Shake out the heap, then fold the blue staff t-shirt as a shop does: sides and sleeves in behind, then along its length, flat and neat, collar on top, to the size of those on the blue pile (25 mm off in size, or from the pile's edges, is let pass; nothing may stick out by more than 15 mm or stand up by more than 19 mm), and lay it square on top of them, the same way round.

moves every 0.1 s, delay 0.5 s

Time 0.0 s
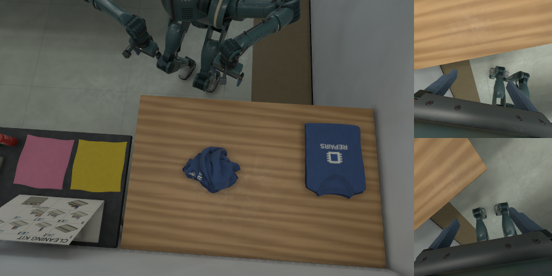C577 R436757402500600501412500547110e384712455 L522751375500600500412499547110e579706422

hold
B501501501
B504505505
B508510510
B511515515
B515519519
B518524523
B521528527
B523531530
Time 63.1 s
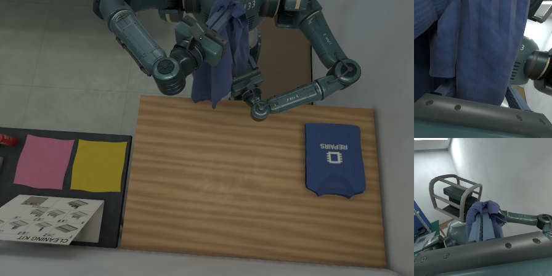C577 R514626356558509581581500441003e441637372 L524699370460496591591500540088e615693349

L500500500500500500490
L500500500500500500490
L500500500500500500490
L500500501500500500490
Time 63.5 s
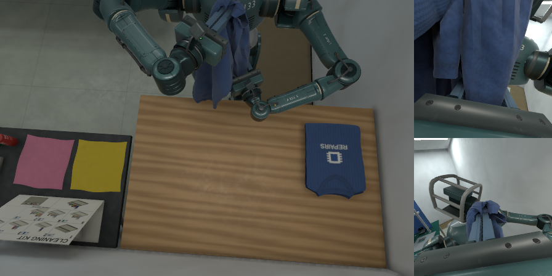C577 R514626356558509581581500441003e441637372 L524699370460496591591500540058e615693349

L500500501500500500490
L500500500500500500490
hold
L500500500500500500490
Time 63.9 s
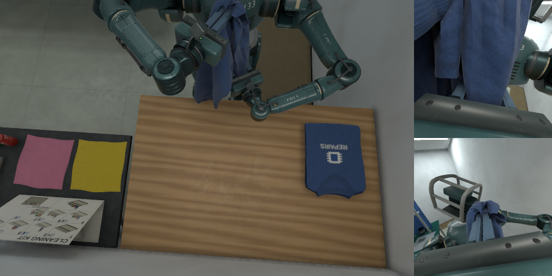C577 R514626356558509581581500441003e441637372 L524699370460496591591500540049e615693349

L500500500500500500490
L500500500500500500490
L500500500500500500490
L500500500500500500490
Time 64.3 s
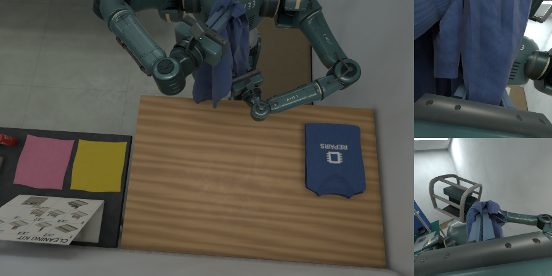C577 R514626356558509581581500441003e441637372 L524699370460496591591500540045e615693349

L500500500500500500491
L500500500500500500493
L500500500500500500495
hold
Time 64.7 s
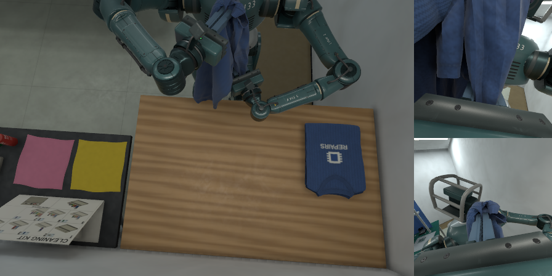C577 R514626356558509581581500441003e441637372 L524699370460496591591500540025e615693349

hold
hold
hold
hold
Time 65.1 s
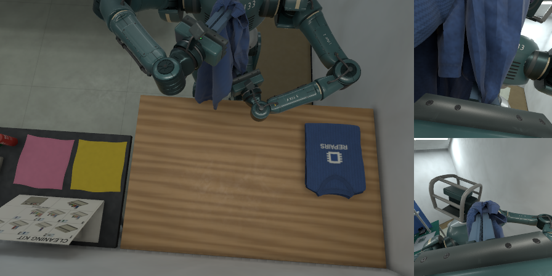C577 R514626356558509581581500441003e441637372 L524699370460496591591500540006e615693349

hold
hold
hold
hold
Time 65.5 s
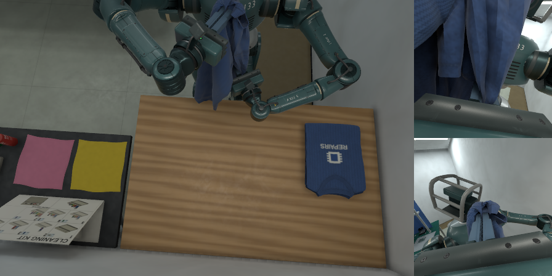C577 R514626356558509581581500441003e441637372 L524699370460496591591500540006e615693349

hold
hold
hold
hold
hold
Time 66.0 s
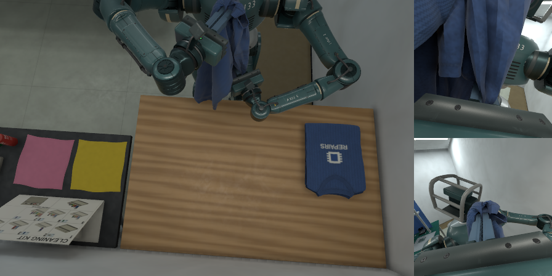C577 R514626356558509581581500441003e441637372 L524699370460496591591500540006e615693349

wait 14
R499500498500501500500 L504497495499497501500
R498500495500503500500 L509493490499493503500
R497500491500505500500 L514488484498489504500
R497500489500507500500 L517485480498486505500
R497500488500508500500 L518482477498484505500
R496499488500507499500 L518481477498484505500
R496499488500507499500e497499504 L517481478498484506500
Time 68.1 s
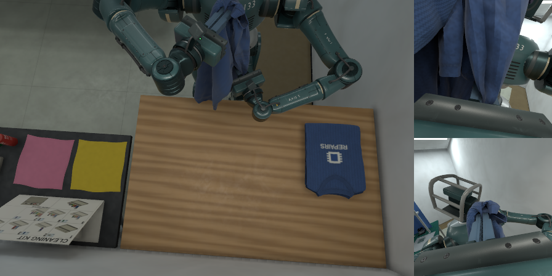C577 R514626355559509580580500440003e441637372 L525698368457496590590501543006e616693349

R497501488500507500500 L515481478498484506500
R498500488500508500500 L514480478497484506500
R497500487500508500500 L513479477496484505500e516492516
R496501488500508500500 L512478477496485505500e513492515
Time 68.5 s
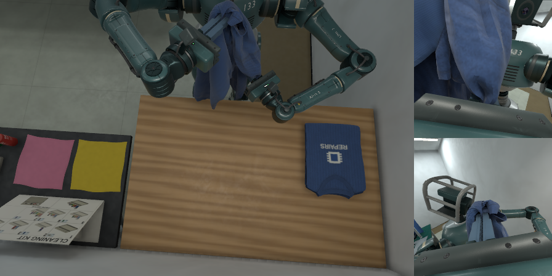C577 R512626351566509574574500433003e438638373 L531692361441495581580508559006e627691356

R497502488500509500500 L512477477495485505500
R498502488500509500500 L512476478494485505500
R498502488500508500500 L512475478494485505500
R497503488500508500500 L512474477494485506500
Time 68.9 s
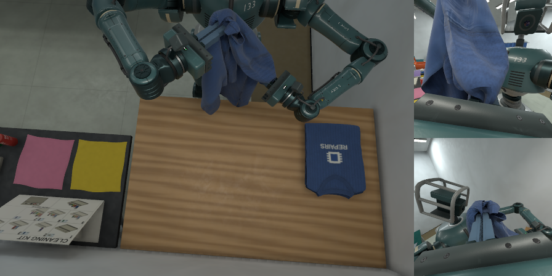C577 R511626345575508565566500424003e436638374 L539683350422492562560519578006e636690365

R497504488500508500500 L512474477495484506500
R498504488500508500500 L511474477495484505500
R498504488500508500500 L510474478494485505500
R498504488500509500500 L508473479494485505500
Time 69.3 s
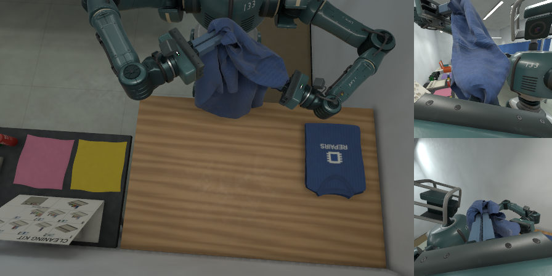C577 R510627340583508555555500417003e433638376 L544672340411490544540529587006e642687371

R498505488500509500500 L507473479494485505500
R498504488500508500500 L506474480494485505500
R498504488500508500500 L505474481494485505500
R499504488500509500500 L504475481493485505500
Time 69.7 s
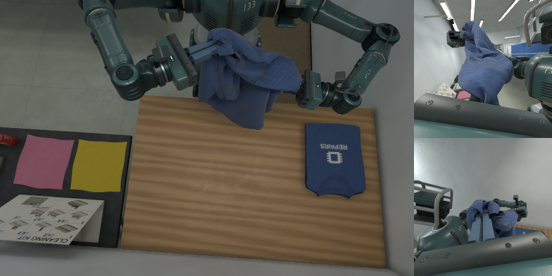C577 R509629334589509545545500411003e431638377 L549661330404486524517539591006e645685376

R499503487500509500500 L503476482492485503500
R498503487500509500500 L503475483492484502500
R498504487500510500500 L503475483492484502500
R498504488500510500500 L503476484492485502500e499492500
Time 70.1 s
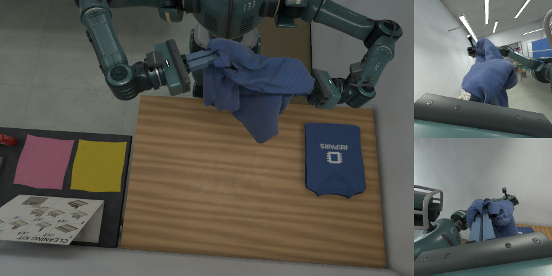C577 R508631330593509535535500406003e428638379 L552651322402481506496546588006e646684378

R498504488500509500500e498498507 L502476484492485502500e498490499
R498504487500509500500e498497506 L502476484492485502500
R499504487500509500500e497498505 L502476485492485502500
R499504487500510500500 L502476486492485502500
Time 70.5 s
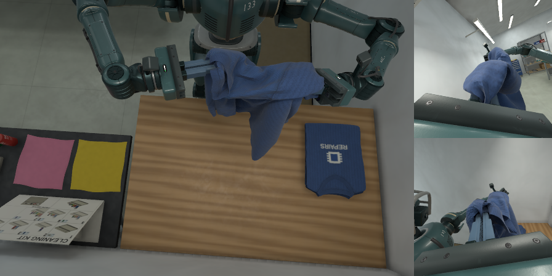C577 R507633324597509521521500402003e426638381 L554638313405475484472556578006e646682378

R499504488500510500500 L502477487492486502500
R499503490500508500500 L502481489493488502500
R499502493500505500500 L502486492495491501500
hold
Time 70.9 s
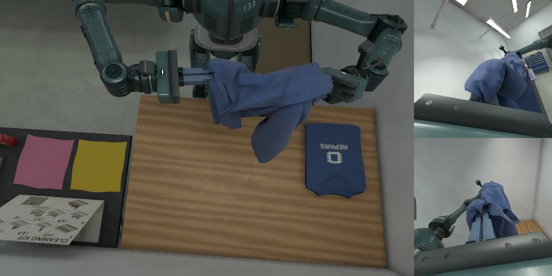C577 R506635318599509507507500400003e424638384 L555628306411470466455564562006e645678378

R500500499 L500498500499498501500
L500500500
R500500500 L500499500500500500500
hold
